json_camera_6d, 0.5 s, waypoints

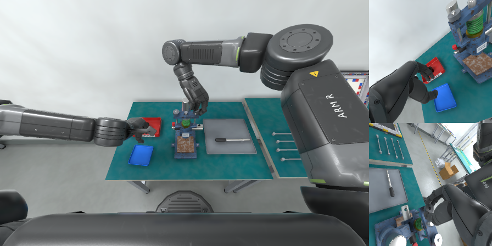R 53 -59 516, -1 61 79, 68 59 -45, 18, tips 14 28 124, 24 59 125, 5 62 125, -10 43 56, -22 42 51. L -185 59 549, 0 61 79, 1 79 -61, 32, tips 15 -23 124, 24 -70 125, 7 -70 125, -10 -40 66, -21 -39 59. Base. Head 0 52. Camera 1443, 0 -61 -79
{"right": {"position": [0.053, -0.059, 0.516], "rotation": [0.736, -0.530, 0.421, 0.677, 0.586, -0.446], "gripper": 0.018, "thumb": [0.014, 0.028, 0.124], "index": [0.024, 0.059, 0.125], "middle": [0.005, 0.062, 0.125], "ring": [-0.010, 0.043, 0.056], "little": [-0.022, 0.042, 0.051]}, "left": {"position": [-0.185, 0.059, 0.549], "rotation": [1.000, -0.002, 0.006, 0.005, 0.793, -0.609], "gripper": 0.032, "thumb": [0.015, -0.023, 0.124], "index": [0.024, -0.070, 0.125], "middle": [0.007, -0.070, 0.125], "ring": [-0.010, -0.040, 0.066], "little": [-0.021, -0.039, 0.059]}, "base": [0.000, 0.000, 0.000], "head": [-0.001, 0.908]}

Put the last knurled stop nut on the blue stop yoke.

{"right": {"position": [0.050, -0.051, 0.523], "rotation": [0.866, -0.395, 0.307, 0.501, 0.684, -0.530], "gripper": 0.003, "thumb": [0.017, 0.049, 0.117], "index": [0.022, 0.048, 0.122], "middle": [0.005, 0.052, 0.121], "ring": [-0.011, 0.044, 0.056], "little": [-0.021, 0.041, 0.051]}, "left": {"position": [-0.184, 0.059, 0.549], "rotation": [1.000, -0.001, 0.006, 0.005, 0.793, -0.609], "gripper": 0.032, "thumb": [0.015, -0.023, 0.125], "index": [0.024, -0.070, 0.125], "middle": [0.007, -0.070, 0.125], "ring": [-0.010, -0.040, 0.065], "little": [-0.021, -0.039, 0.059]}, "base": [0.000, 0.000, 0.000], "head": [-0.002, 0.908]}
